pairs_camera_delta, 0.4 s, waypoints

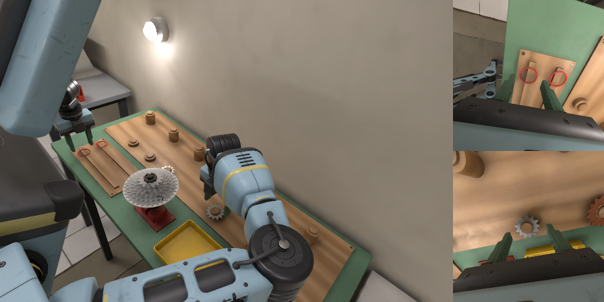R -27 155 762, -9 78 62, 73 48 -49, 71. L -517 -23 921, -9 78 62, 69 -40 60, 52. Base. Camera 652, 10 -78 -62

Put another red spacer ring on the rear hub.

R: position x=+0 y=+0 z=+0 | L: position x=-3 y=+20 z=+17
